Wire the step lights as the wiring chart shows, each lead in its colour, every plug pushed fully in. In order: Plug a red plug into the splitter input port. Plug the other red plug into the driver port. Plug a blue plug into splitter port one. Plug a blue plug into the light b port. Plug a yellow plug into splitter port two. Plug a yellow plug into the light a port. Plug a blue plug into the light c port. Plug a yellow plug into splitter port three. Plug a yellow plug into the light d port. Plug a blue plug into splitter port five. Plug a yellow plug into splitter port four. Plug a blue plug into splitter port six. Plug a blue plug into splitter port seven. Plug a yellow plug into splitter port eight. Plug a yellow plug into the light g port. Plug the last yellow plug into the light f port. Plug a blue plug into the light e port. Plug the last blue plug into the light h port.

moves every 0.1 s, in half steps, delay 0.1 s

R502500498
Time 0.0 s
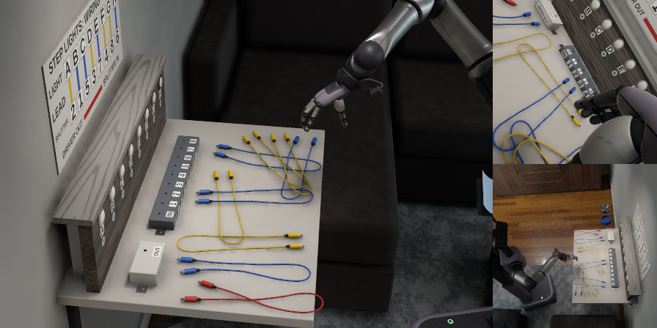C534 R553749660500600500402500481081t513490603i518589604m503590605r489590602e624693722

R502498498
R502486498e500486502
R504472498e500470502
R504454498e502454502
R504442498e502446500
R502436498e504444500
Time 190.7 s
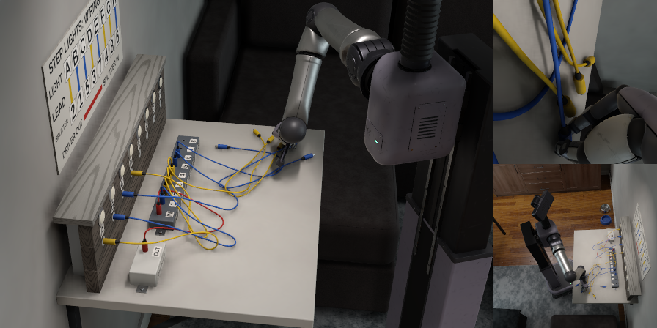C534 R537799715545578543437494577000t510532605i513552607m506536557r492534552e553705715

hold
Rm500500498r500500498
hold
Rm500501498r500501498
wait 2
R503498497496500500500
R503476497r500501499
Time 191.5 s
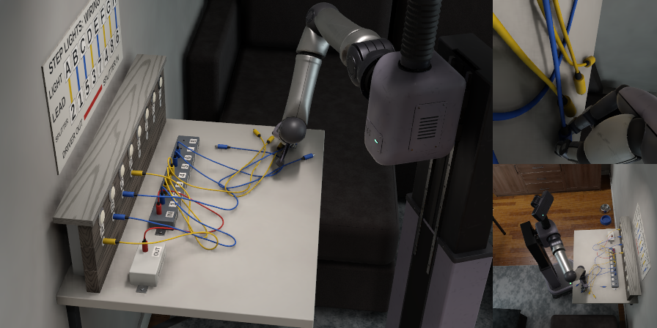C534 R537799715545578543437494577000t510532605i513552607m506537553r492535548e553705715

R495440498493498503500e486406493
R484404498487496510500t503511496i503484494e485356480
R463384495478492520500t502508497i502488496e492322462
R441384489468488532500t502510497i502488496m500500501
R416400487459484540500t502512496
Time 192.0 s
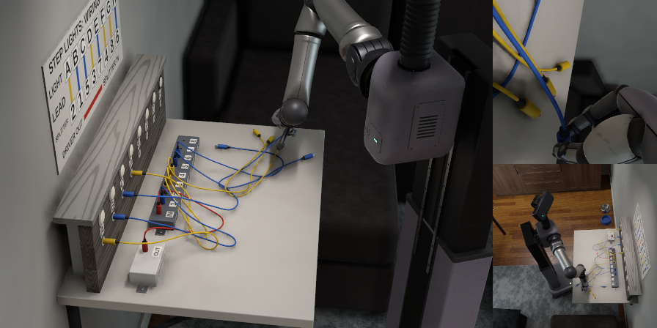C534 R534786715539584538435496576002t511529605i513549607m506537553r492536547e551686713

R394424483452482545500t502510498i502491498r500500501
R379450483447480548500t502511497i502490497m500500501e557436479
R367472482445478548500t502512496i502488496e548480501
R364488484443476549500t502513496i501487496e539518520
R363500482440476548500t502514496i501486496m500500499r500500499
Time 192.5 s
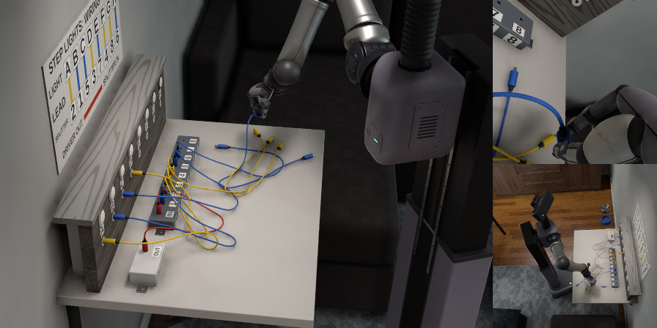C534 R511771711507599509427499568002t511529605i514550607m506537554r492536548e560664707

R364510484438476547500i502485495
R364516484437476545500t502514495i503483494
R380522485443478538500
R405524487452482530500i503485495
R427524488462486523500
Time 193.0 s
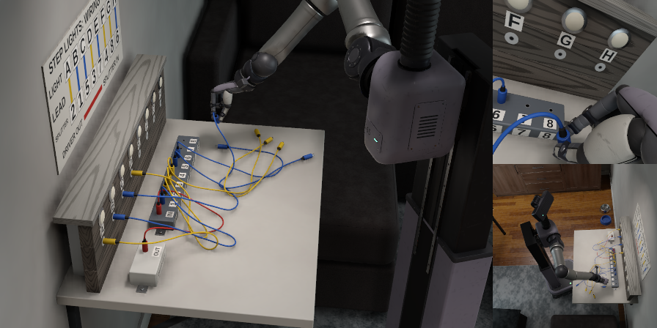C534 R482772706477590464417501555001t510529605i513549607m506537553r492536547e565682715

R438524488467488519500
R442528486471490517500t504509498i499490497
R442534486470488516500t505508498i498491497m500500501r500500501e457568493
R443540486470488516500i499491497
R450542491472490517500t504510497m500500502r500500502
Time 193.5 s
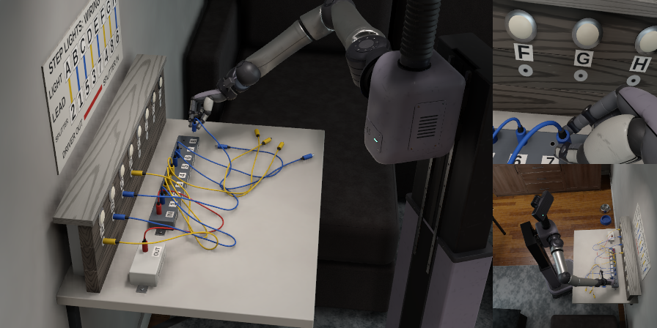C534 R468777703470574439412502547002t510529605i513549607m506537553r492536547e562702717

R463544495480494513500t503511497
R478536499487498510500t503512496i502489497
Rt503513496
R497512499t502512497m500500499r500500499
Rt502509497i501490497
